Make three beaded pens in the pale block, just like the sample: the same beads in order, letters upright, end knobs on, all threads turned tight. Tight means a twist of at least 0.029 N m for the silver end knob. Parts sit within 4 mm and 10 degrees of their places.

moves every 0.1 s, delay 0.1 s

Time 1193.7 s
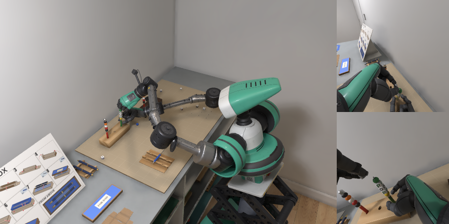C536 R434754578430537440435500576011t515529624i515566626m506543574r490540566l479539560e567733609 L436723574458581541570500571001t516465624i516443626m506455563r490457556l478458551e494706492

hold
Rt499503500i500496500
Rt500503500
Rt500503500i500497500
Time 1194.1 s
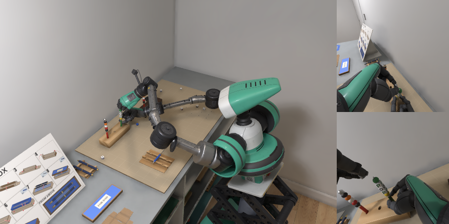C536 R434754578430537440435500576003t515533624i516558625m506543574r490540566l479539560e567735610 L436723574458581541570500571001t516465624i516443626m506455563r490457556l478458551e494706492

Rt500504500i500496500
Rt500500501i500499500 Lt500490497
Rt501508497i502491497m500500499r500500499l500500499
R500500499t502518493i503483492m500500497r500500497l500500497
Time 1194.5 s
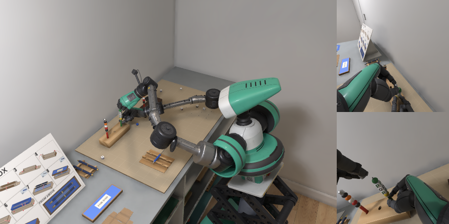C536 R434753578430537440435500576001t515534625i516557626m506543574r490540566l479539560e567735610 L436723574458581541570500571001t516465624i516443626m506455563r490457556l478458551e494706492

R499500499t503525489i505477489
R499500499m500500497r500500497
Ri504478490m500500497r500500497l501501498
Rm500500497l501501498
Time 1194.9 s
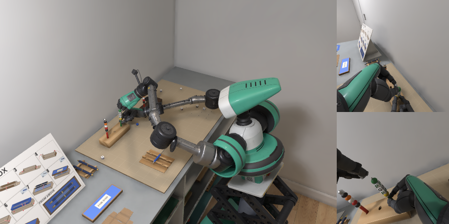C536 R434754578430537440435500576000t515536624i516554625m506544571r491540562l479539557e566735609 L436723574458581541570500571001t515465624i516444626m506455563r490457556l478458551e494706492

Rm500500497r500500497l501501498
Ri504478489m500500497r500500497l500500498
L500500500
Rm500500497r499501497l500500498 L496503503
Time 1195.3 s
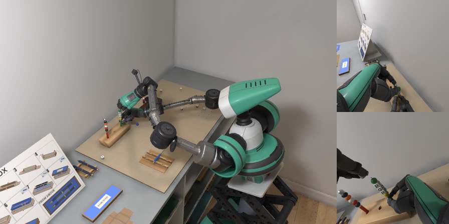C536 R434754578430537440435500576000t516537624i517555625m507544567r491540560l479540554e566735609 L436723574458581541570500571001t515465624i516444626m506455563r490457556l478458551e494706492

L493506506
L494507506
Rm500501498r500501499l500501499 L497506503
L499504501
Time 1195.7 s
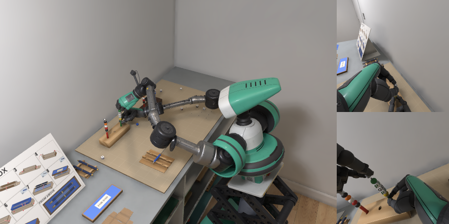C536 R434754578430537440435500576000t516537624i516554625m507544564r490541557l479540552e566735609 L434725576458581541570500571001t515465624i516444626m506455563r490457556l478458551e494707494

L500503500
Rr500502499l500501499
L500502500
L500502500
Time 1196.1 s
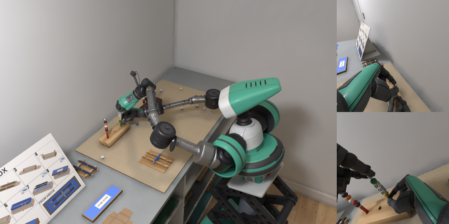C536 R434754578430537440435500576000t515537624i516554625m507545563r490542556l478542551e566735609 L434726576458581541570500571001t516465624i516444626m506455563r490457556l478458551e494707494

hold
hold
L503494498
L506488495
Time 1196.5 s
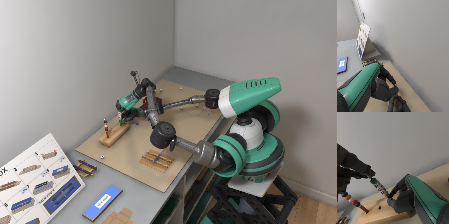C536 R434754578430537440435500576000t515537624i516554625m507545563r490543556l478542551e566735609 L434726576458581542570500571001t516465624i516444626m506455563r490457556l478458551e494708494

L509487493
L510491492
L506495495t499490496i502512495
hold
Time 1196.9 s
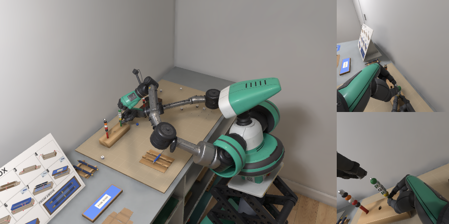C536 R434754578430537440435500576000t515537624i516554625m507545563r490543556l478542551e566735609 L437722573458581542570500571001t515465624i516444626m506455563r490457556l478458551e494706492

hold
hold
Lt502488497i502510497
hold
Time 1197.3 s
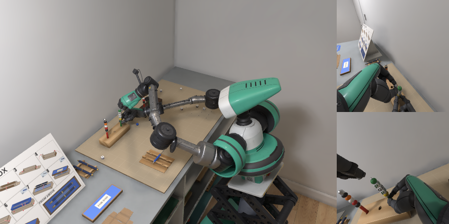C536 R434754578430537440435500576000t515537624i516554625m507545563r490543556l478542551e566735609 L437722573458581541570500571001t513466624i516445625m506455563r490457556l478458551e494706491

hold
hold
L494504504
L489508507t503490497i501512496e500500509
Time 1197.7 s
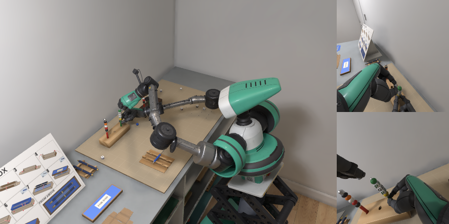C536 R434754578430537440435500576000t515537624i516554625m507545563r490543556l478542551e566735609 L437722573458581542570500571000t513465624i517444626m506455563r490457556l478458551e494706491

L490510506
L494508503
L497506501t503491497i502510496
L499503501t502495499i501507498
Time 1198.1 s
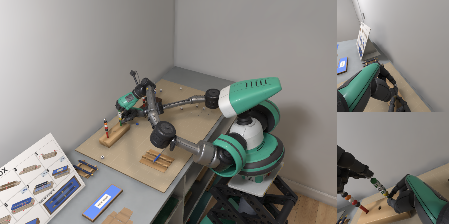C536 R434754578430537440435500576000t515537624i516554625m507545563r490543556l478542551e566734609 L433726575458581541570500571001t514465624i516444626m506455563r490457556l478458551e494707494

L500502500t502496499i501505498m500500501r500500501l500500501
L501502500t501495499m500500502r500500502l500501502
Lm500500503
Lr500501502l501501502
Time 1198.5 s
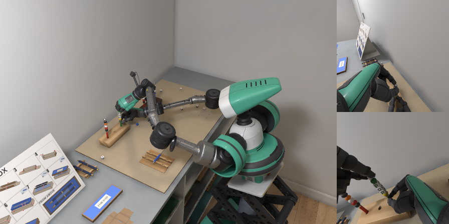C536 R434754578430537440435500576000t515537623i516554625m507545563r490543556l478542551e566734609 L433727576458581541570500571002t516466624i516444626m506455564r490458557l478459552e494707494

hold
hold
L500500499500503500500t500494498i501506498
L500500499500506500500
L499500499500510500500i501507498l500500499
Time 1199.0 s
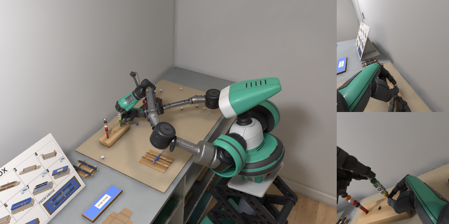C536 R434754578430537440435500576000t515537623i516554625m507545563r490543556l478542551e566734609 L433727576459581542571500570002t516466624i516443626m506455566r490459559l479460554e493708493

L499500499500513500500r500499499
L498500498500518500500m500500499l500499499
L498501499501523499500t500493498
L497501499501529499500i501508497r500500499e499510470
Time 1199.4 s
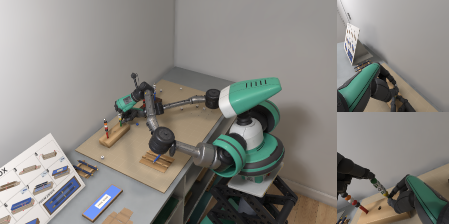C536 R434754578430537440435500576000t515537623i516554625m507545563r490543556l478542551e566734609 L433727576468581549584500555002t515466624i516444626m506455566r490458558l478460553e492710486

L496501499500535500500t500492498i501509497m500500499l500500499
L496501500500541500500t501490497i502510496m500500498r500499498
L495500500501544499500t501489496i502511496l500499499
L494500500502543500500
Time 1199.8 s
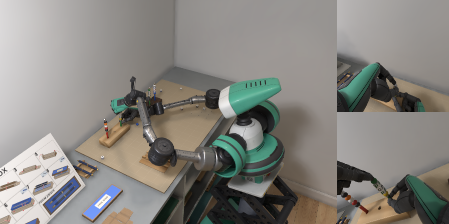C536 R434754578430537440435500576000t515537623i516554625m507545563r490543556l478542551e566735609 L433727576492581557599500515002t515466624i516444625m506455565r490458558l478459552e491716475

L494500501502541500500
L495500503501536500500t501489497m500500499e495504526
L497499503501528501500
L500499501501516501500
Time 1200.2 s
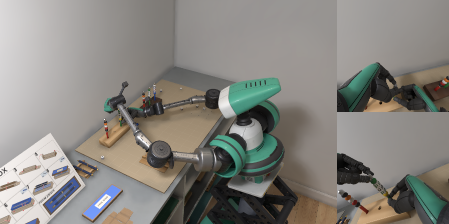C536 R434754578430537440435500576000t515537623i516554625m507545563r490543556l478542551e566735609 L432727576531581550586499448001t515466624i516444625m506455563r490457556l478458551e489720480

hold
hold
hold
L500499500
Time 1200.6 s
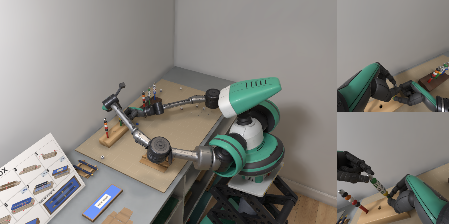C536 R434754578430537440435500576000t515537623i516554625m507545563r490543556l478542551e567735609 L432727576537581546577500437001t515466624i516444625m506455563r490457556l478458551e489721484

L500497500
hold
hold
hold
L501499500500497500500t501495498i501506498
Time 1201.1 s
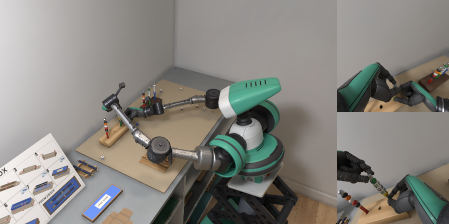C536 R434753578430537440435500576000t515537623i516554625m507545563r490543556l478542551e566735609 L432727576537581546577500437001t515466624i516444625m506455563r490457556l478458551e489720484

L501499499499492500500t501500500i500501500
L503499498497479501500t500501500i500499500
L505500498495465502500t500501500i500498500
L507500499494458502500t500502500i500498500
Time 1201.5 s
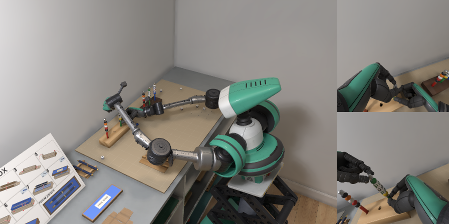C536 R434754578430537440435500576000t515537623i516554625m507545563r490543556l478542551e566735609 L432727576529582549587499450003t515467624i516443626m506455563r490457556l478458551e490720479

L506501501494455501500t500503500i499498500e506478504
L505501502493453500500t500503500i499495500m500500501r500501501l500500501e505476523
Rt503514495i503486494 L504500502492452500500m500500502r500500503e506475540
Rt502508498i501492497 L503500502492453499500i500496499e508478553
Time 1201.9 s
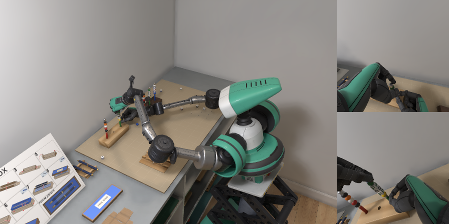C536 R434754578430537440435500576000t514543622i517549623m507545563r490543556l478542551e566735609 L433727576499586552600499505006t514469624i516441626m506455563r490457556l478458551e492711480

Rt501498503i499503503m500499511r500497510l501497509 L502499502493455498500m500500502r500500503l500500501
R500500499t501500502i499506502 L502501502495462497500i500499500m500500502l500500501
Ri499505501 L502501502496471497500m500500502l500500501
Rt502503499i501493498l500500502 L501500500497483498500m500500502r500501501l500500501
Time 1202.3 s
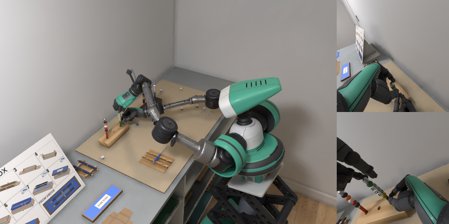C536 R434754578430537440435500576000t513541624i516554626m507543571r490540563l479539557e566734609 L433727576470590531571499571010t514470624i516436625m506455565r490457560l477458553e496705502

Rt503513495i503483493m500500498r500500499l500500498 Lm500500502
Rt504522491i505475489m500500497r500500497
Rt504525489i505474487m500500497l501500497 Lm500501501l501501501
Rt504520491i504479490m500500497r500500497l501501497 L501500500i499502499m500501501
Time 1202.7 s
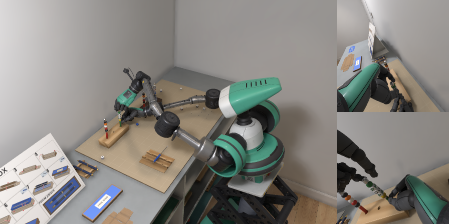C536 R434754578430537440435500576000t513542624i517550625m507544572r490540564l479539558e567734609 L433727576468592524560500580011t514470624i515435626m507456568r490458561l477458554e498705510

R500500500t504514495i503484494m500500497r500500497 L500500500
Rt503509497i501490496m500500497l500500498
Rt503506498i501493497r500501499l500501499 Li500502500l500501501
Rm499500500
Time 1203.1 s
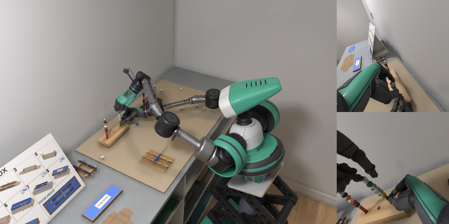C536 R434754578430537440435500576000t513542624i517551625m507544568r490540561l479540555e567734609 L433727576468592524560500580010t514471624i515436625m507457568r490458561l478459555e498705510

Rt503507498i502491497m500500501r500501501l500500501 Li500502500
hold
Rt502502499i500497499m500500502r500500502l500500502
Rt502493500i499507500m500500504r500499503l500500502
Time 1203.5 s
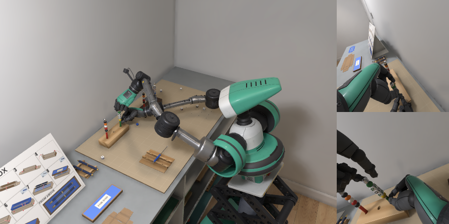C536 R434754578430537440435500576000t513542624i517551626m506544568r491541561l479540555e567734609 L433727576468592524560500580009t514471624i515436625m507457568r490458561l478460555e498705510

Rt502487501i498513500m500500505r500498503l500500503
Ri499513500m500500504r500499503l500500502e500505500
Rt501489501i499509500
Rt500496500l500499501
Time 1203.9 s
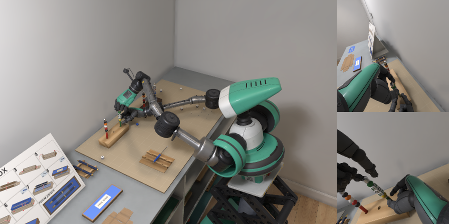C536 R434753578430537440435500576006t515532624i516561626m506544573r491539564l479540558e567735609 L433727576468592524560500580009t514471624i515437625m507457568r490458561l478460555e498705510

Rt500499500
hold
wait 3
R499500496
R497500493
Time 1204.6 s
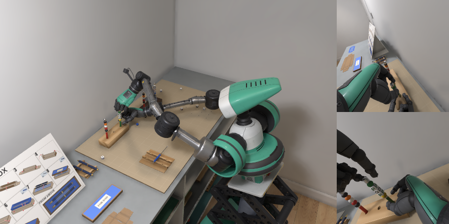C536 R434754578430537440435500576011t515528625i515565625m506544574r491540565l478539559e567736609 L433727576468592524560500580009t514471624i515437625m507457568r490458561l478460555e498705510

hold
hold
Li500499500
R501499500
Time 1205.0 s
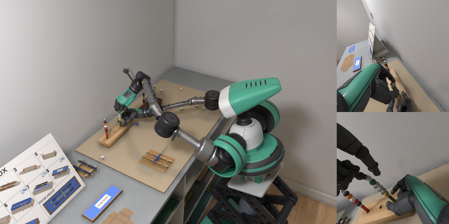C536 R433754576430538440435500576011t515528625i515565625m506544574r491540565l478539559e566736608 L433727576468592524560500580009t514471624i515437625m507457568r490458561l478460555e498705510

hold
hold
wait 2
R500499500499500501500t500506500i500495500
hold
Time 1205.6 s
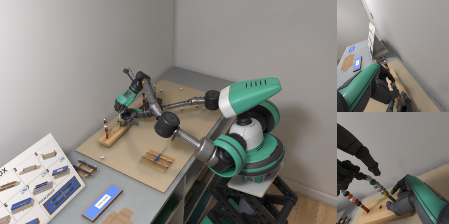C536 R434754576430537440435500576011t515528625i515565625m506544574r491540565l478539559e566736608 L433727576468592524560500580010t514471624i515436625m507457568r490458561l478460555e498705510

R500500500500500500500t500506500i500495500
Rt500506500i501494500
Rt500505500i501495500
Rt500506500i501494500 Lm500500502r500501501l501500501
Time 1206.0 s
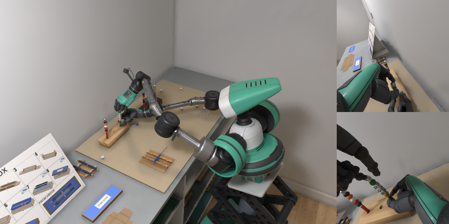C536 R433754576429537439435500576002t515535625i516559626m506544574r491540565l478539559e566736608 L433727576468592524560500580010t514471624i515436625m507457568r490458561l478460555e498705510

Rt500505498i500495498
Rt501511496i502489496m500500498r499501498l501500498 Lr500501501
R499500500t502517493i503484493m500500497r500500497 Lr500500501
R499500501t502518493i503483493m500500497l501501497 Lm500500502r500500502l500500501
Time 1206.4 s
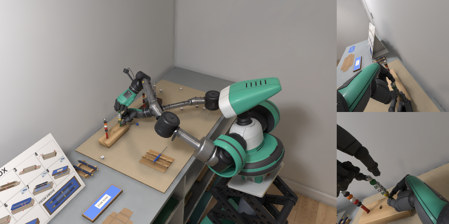C536 R433754577429537439435500576000t515536625i516557626m506544574r490540565l479539559e566736608 L433727576468592524560500580010t514471624i515435625m507457570r490459562l479460556e498705510

R500499502i503482493m500500497r500500497 Ll500500502
Rm500500497r500500497l501500498 Lm500500502r500500502
R500500501m500500497r500500497l500500498 Lm499500502r500500502
Rm500500497r500500497l500500498
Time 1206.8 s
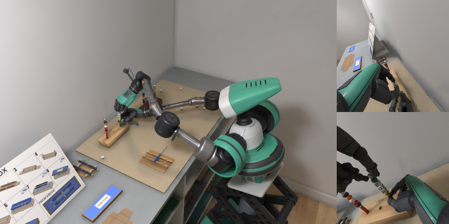C536 R433754577429537439435500576000t516538624i519557626m506544570r490540561l479540556e566736608 L433727576468592524560500580010t514471624i515435625m507457572r490459564l478460558e498705510

Lm500500502l500501501
Rm500500497r500501498l500501498
Lt501500500
Rm500500497r499501498l500501498 L498499499
L497499498
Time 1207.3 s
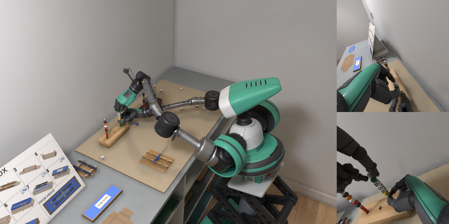C536 R433754577429537439435500576000t517538624i520557626m506544565r491540558l479541553e566736608 L433727576468592524560500580010t514471624i515435625m507457574r490459565l478461559e498705510

L498500499r500500501
Rt501517494i500481492m500501499r500502499l500501499
hold
Ll501500500
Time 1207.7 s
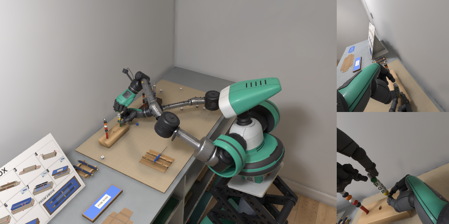C536 R433754577429537439435500576000t517538624i519557626m506544564r490541557l478541552e566736608 L432727576468592524560500580010t515471624i515435625m507457574r490459566l478461559e498705510

hold
hold
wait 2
L500500499
hold
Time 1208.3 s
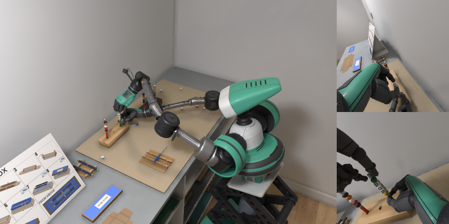C536 R433754577429537439435500576000t517537624i519556626m506545563r490543556l478542551e566736608 L432727576468592524560500580010t515471624i515435625m507457574r490459566l479461559e498705510

hold
L500499500
Rt502517494i500482492
Lt500498500i500503500
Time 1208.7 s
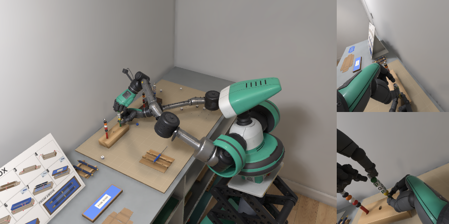C536 R433754577429537439435500576000t517537624i519556626m506545563r490543556l478542551e566736608 L432727576468592524560500580010t515471624i515435625m507457574r490459566l479461559e498705510

L500500501t500496500i500505500
L499500502501501501500
Lt500496500i501505500
L500500499500503500500t500501500i501505500
